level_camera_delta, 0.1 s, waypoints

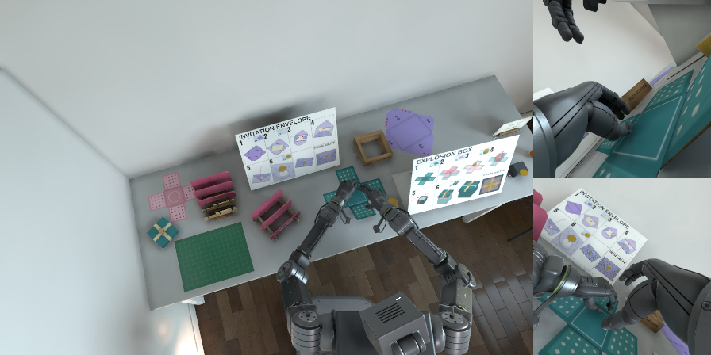R 318 1431 459, -31 88 37, -35 -47 81, 65, tips 13 0 105, 20 77 105, 5 78 105, -9 33 56, -18 33 50. L 299 1537 547, 41 70 58, -41 71 -57, 11, tips 12 -28 103, 19 -52 106, 5 -51 105, -8 -34 56, -18 -33 50. Base. Camera 1556, -5 93 36, 100 5 0

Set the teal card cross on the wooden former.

R517549447515523480488t500505499i500490500m500492500r500500501l500500501 L500506499500499501520t501521502i500500500m500499500r500500500l500500500
